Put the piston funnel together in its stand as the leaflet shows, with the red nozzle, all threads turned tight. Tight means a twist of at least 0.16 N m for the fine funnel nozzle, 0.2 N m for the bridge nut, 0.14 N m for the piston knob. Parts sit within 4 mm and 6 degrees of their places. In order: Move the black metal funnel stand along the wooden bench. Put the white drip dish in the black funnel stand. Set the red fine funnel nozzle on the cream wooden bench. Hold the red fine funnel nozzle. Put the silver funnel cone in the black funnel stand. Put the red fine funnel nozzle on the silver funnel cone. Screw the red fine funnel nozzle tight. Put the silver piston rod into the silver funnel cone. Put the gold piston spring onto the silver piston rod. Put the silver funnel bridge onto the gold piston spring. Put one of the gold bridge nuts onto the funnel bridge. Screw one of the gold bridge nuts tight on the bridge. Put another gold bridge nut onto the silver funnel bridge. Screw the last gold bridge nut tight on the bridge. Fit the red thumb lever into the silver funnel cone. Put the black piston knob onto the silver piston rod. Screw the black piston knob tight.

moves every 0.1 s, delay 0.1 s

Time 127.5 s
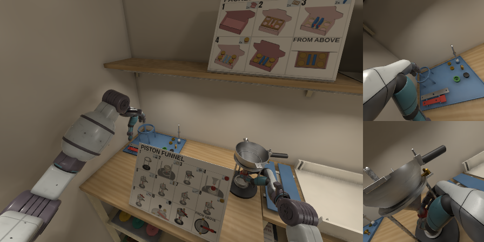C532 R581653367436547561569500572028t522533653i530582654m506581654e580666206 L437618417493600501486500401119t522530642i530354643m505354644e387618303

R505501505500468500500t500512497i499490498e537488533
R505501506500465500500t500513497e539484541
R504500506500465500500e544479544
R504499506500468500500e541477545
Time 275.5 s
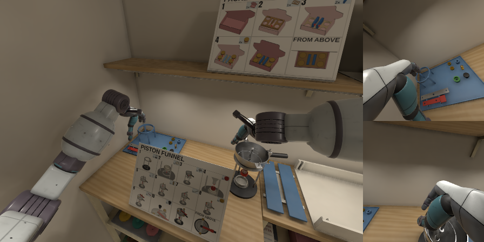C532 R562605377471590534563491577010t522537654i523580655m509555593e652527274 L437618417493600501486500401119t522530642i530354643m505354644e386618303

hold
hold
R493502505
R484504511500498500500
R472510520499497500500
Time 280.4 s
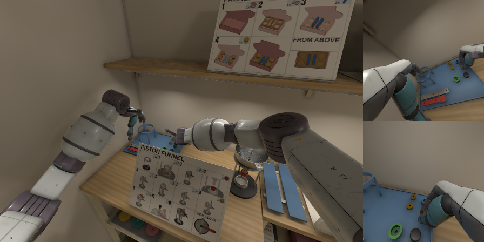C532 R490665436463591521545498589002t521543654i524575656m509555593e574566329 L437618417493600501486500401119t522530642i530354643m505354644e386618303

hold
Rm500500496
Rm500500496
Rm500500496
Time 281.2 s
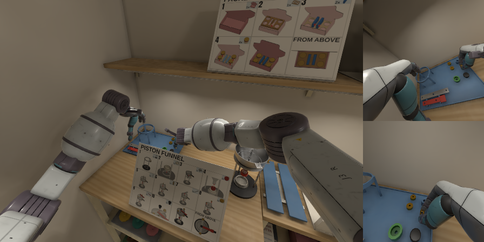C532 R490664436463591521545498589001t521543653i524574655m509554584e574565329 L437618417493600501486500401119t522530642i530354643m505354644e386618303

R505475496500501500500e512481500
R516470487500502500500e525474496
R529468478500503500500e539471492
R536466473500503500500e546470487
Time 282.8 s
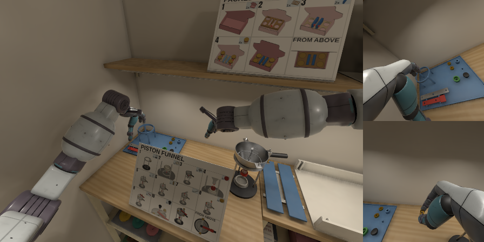C532 R537614401466590528558497581000t521543653i524574655m509554581e629529301 L437618417493600501486500401119t522530642i530354643m505354644e386618303

R537468472499504500500e532485462
R538469471499504500500e532489459
R539476468499504500500e531494458
R542481468499507500500e528495458
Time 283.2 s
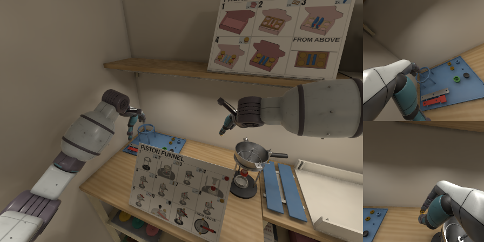C532 R552602389468590529563497578000t521543653i524574655m509554581e643523285 L437618417493600501486500401119t522530642i530354643m505354644e386618303

R543488466499510500500
R542497465499512500500
R540502466499512499500e521508465
R532503474499510499500
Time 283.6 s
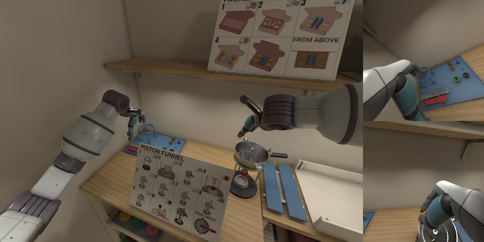C532 R570596375471590533572498569000t521543653i524574655m509554581e654524268 L437618417493600501486500401119t522530642i530354643m505354644e386618303

R522502483499507500500
R511502492
R503502497
hold
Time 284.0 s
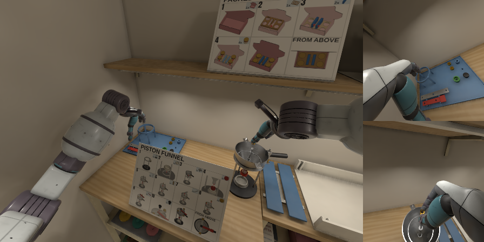C532 R579597367475590535579498562000t521543653i524574655m509554581e659526259 L437618417493600501486500401119t522530642i530354643m505354644e386618303

hold
R501501500
R501503499
R501507499
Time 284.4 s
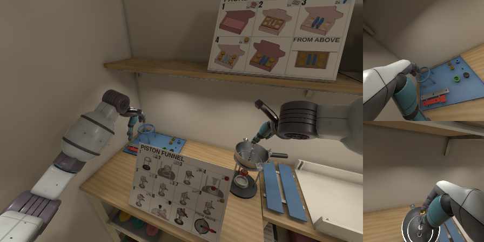C532 R580597367475590535579498562000t521543653i524574655m509554581e659526259 L437618417493600501486500401119t522530642i530354643m505354644e386618303

R501509499
R500508499
R500506499
R500505500
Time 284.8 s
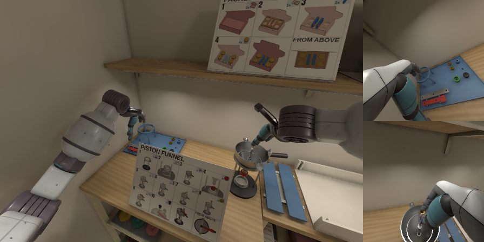C532 R580600366475590535579498562000t521543653i524574655m509554581e659528259 L437618417493600501486500401119t522530642i530354643m505354644e386618303

R500505500
R500506500
R500506500
hold
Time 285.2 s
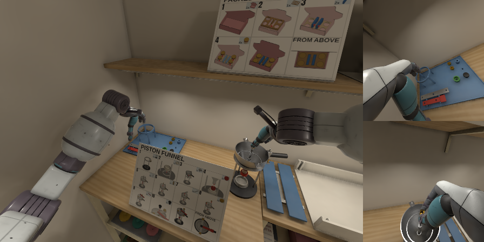C532 R580602366475590535579498562000t521543653i524574655m509554581e659529260 L437618417493600501486500401119t522530642i530354643m505354644e386618303

R500502500
hold
hold
hold
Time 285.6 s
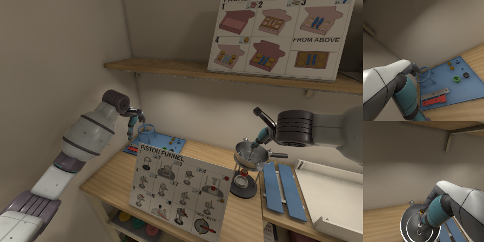C532 R580603366475590535579498562000t521543653i524574655m509554581e659529260 L437618417493600501486500401119t522530642i530354643m505354644e386618303

R500502500
R500505500e500499501
R500509500e499499502
R500512500
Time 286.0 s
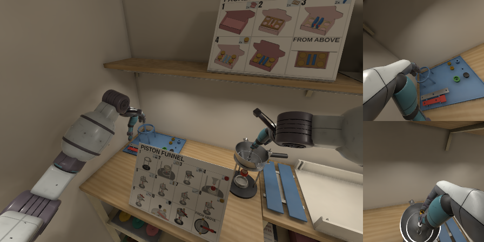C532 R580604366475590535579498562000t521543653i524574655m509554581e659529260 L437618417493600501486500401119t522530642i530354643m505354644e386618303

R500513500
R500516499
R500515500
R500514500
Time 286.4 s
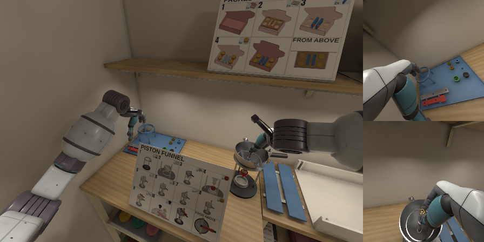C532 R580610367475590535579498562000t521543653i524574655m509554581e659531261 L437619417493600501486500401119t522530642i530354643m505354644e386618303

R501514500
R500513500
R500510500
R500507500
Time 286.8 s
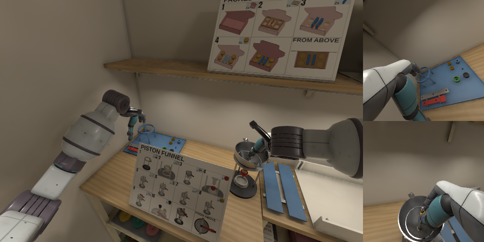C532 R580616367475590535579498562000t521543653i524574655m509554581e659534263 L437618417493600501486500401119t522530642i530354643m505354644e386618303

R500505500e501509500
R500503500e502511499
hold
hold
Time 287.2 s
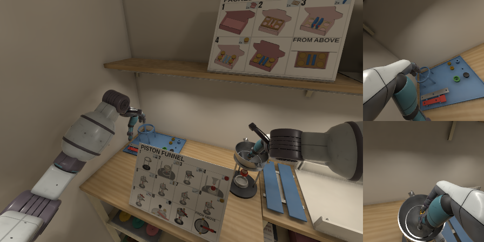C532 R580617367475590535579498562000t521543653i524574655m509554581e659536263 L437618417493600501486500401119t522530642i530354643m505354644e386618303

R500500500
hold
Rt501504499i500495498m500501500
Rt500501500i500498500
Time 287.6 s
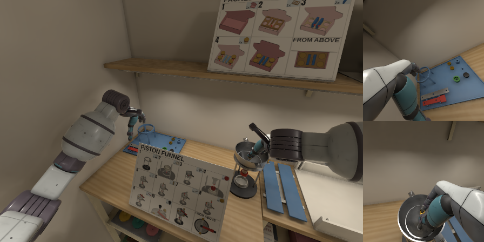C532 R580617367475590535579498562000t521543653i524574655m509554581e659537263 L437618417493600501486500401119t522530642i530354643m505354644e386618303

Rt500499500i500501500m500499500
Rm500499500
Rt500499500i500501500
Rt500499500i500501500
Rt500497500i499503500
Rt500495500i499505500m500500503
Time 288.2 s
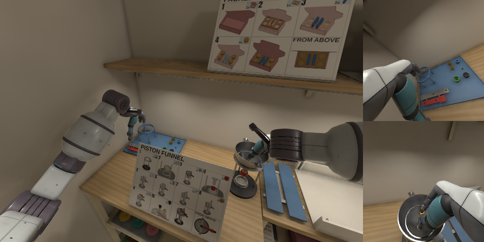C532 R580617366475590535579498562003t521541653i524576655m509554581e659537262 L437618417493600501486500401119t522530642i530354643m505354644e386618303

Rm500500506
Rm500500504
Rm500500503
Ri500499499m500500503
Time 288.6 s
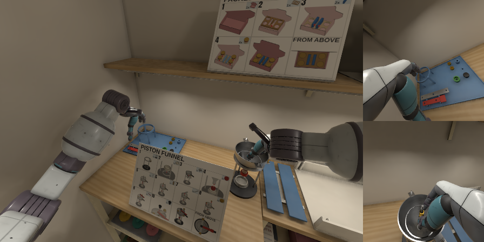C532 R580617367475590535579498562010t521537653i523581655m509554586e659537262 L437618417493600501486500401119t522530642i530354643m505354644e386618303

hold
Rm500500503
Rm500500503
hold
Rm499501503
hold
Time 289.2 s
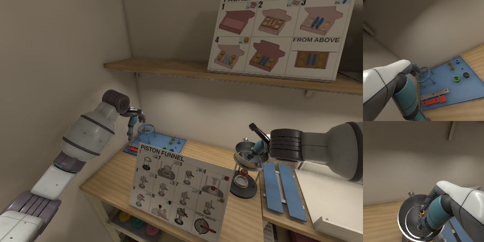C532 R580617367475590535579498562009t521537653i523580654m509553591e659537263 L437618417493600501486500401119t522530642i530354643m505354644e386618303

R500498500
R500495500
R500487500
R500480499
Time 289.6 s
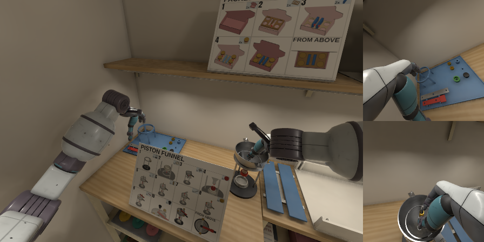C532 R580616366475590535579498562010t521537653i523580654m508554593e659537262 L437618417493600501486500401119t522530642i530354643m505354644e386618303

R502474498501499501500
R505474496502498502500e507494481
R506479495502497502500
R505485496
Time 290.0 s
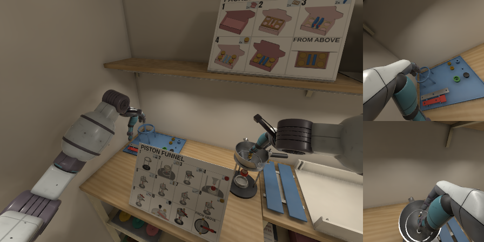C532 R581607366473590536578498563010t521537653i523580654m508554593e661535257 L437618417493600501486500401119t522530642i530354643m505354644e387618303

R503494498500498501500
hold
hold
hold
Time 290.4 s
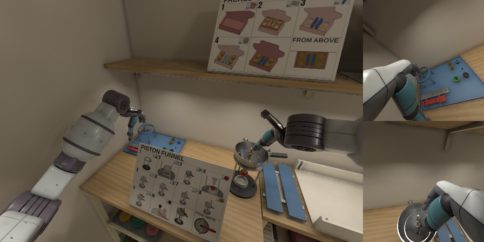C532 R582603365471589536576499565010t521537653i523580654m508554593e663535253 L437618418493600501486500401119t522530642i530354643m505354644e386618303

hold
Re501507500
Re502515499
Re503520498
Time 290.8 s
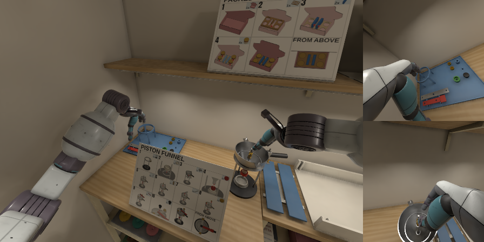C532 R582603365471589536576499565010t521537653i523580654m508554593e663535253 L437618417493600501486500401119t522530642i530354643m505354644e386618303

Re503519497
Re502519498
Re502518498
Re501518499
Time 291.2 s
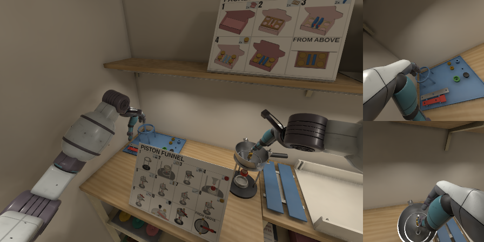C532 R582603365471589536576499565010t521537653i523580654m508554593e664543252 L437618417493600501486500401119t522530642i530354643m505354644e386618303

Re501518499
Re501518498
Re500517498
Re500517498
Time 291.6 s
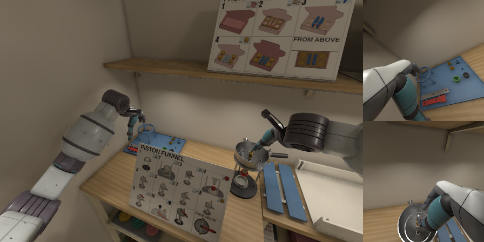C532 R582603365471589536576499565010t521537653i523580654m508554593e664550252 L437618417493600501486500401119t522530642i530354643m505354644e386618303

Re500518499
Re500518499
R500500500e499518499
Re499517499
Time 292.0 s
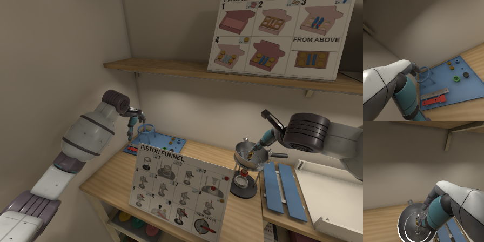C532 R582603364471589536576499565010t521537653i523580654m508554593e664557251 L437618417493600501486500401119t522530642i530354643m505354644e386618303

Re498518499
Re498519500
Re497518500
Re497519500
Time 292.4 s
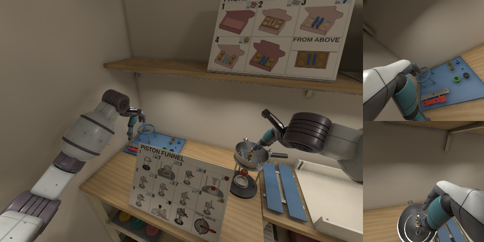C532 R582603364471589536576499565010t521537653i523580654m508554593e664564251 L437618417493600501486500401119t522530642i530354643m505354644e386618303

Re496520500
Re496520500
Re495521501
Re494521501
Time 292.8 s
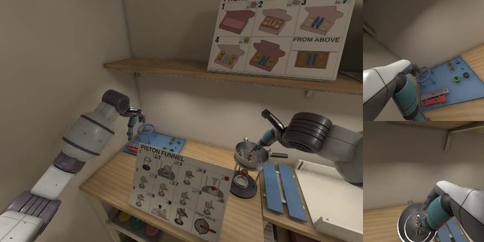C532 R582603364471589536576499565010t521537653i523580654m508554593e662572250 L437618417493600501486500401119t522530642i530354643m505354644e386618303

Re493523501
Re493523501
R499501500e492525501
Re491525502
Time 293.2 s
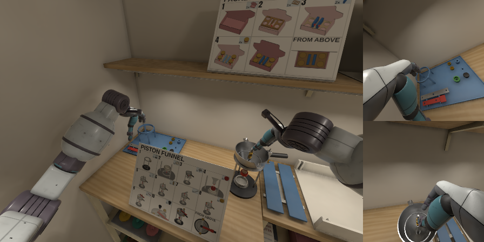C532 R582603364471589536576499565010t521537653i523580654m508554593e660581250 L437618417493600501486500401119t522530642i530354643m505354644e386618303

Re490526502
R499502500500500499500e489528502
Re487528502
Re486528502
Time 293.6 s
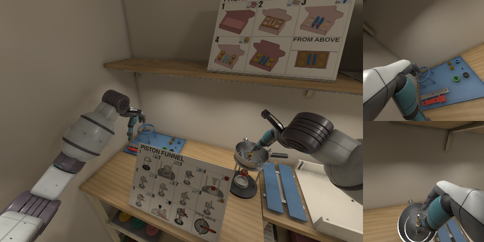C532 R582603364471589536576499565010t521537653i523580654m508554593e656592251 L437618417493600501486500401119t522530642i530354643m505354644e386618303

Re486529502
hold
hold
hold
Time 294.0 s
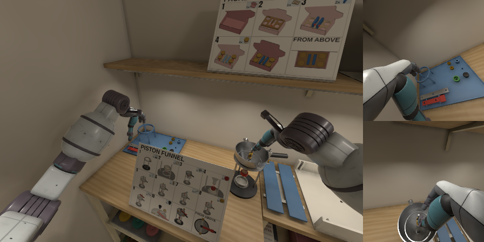C532 R582603364471589536576499565010t521537653i523580654m508554593e652602251 L437618417493600501486500401119t522530642i530354643m505354644e386618303

hold
hold
R501500500
R505498497501498501500
R510496493503495503500
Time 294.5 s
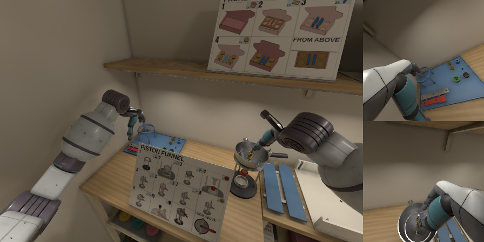C532 R582603365471589536576499564010t521537653i523580654m508554593e652602252 L437618417493600501486500401119t522530642i530354643m505354644e386618303

R519492486505491506500
R526491480507489508500
R526491480507489508500
R521494483506489508500e523457442
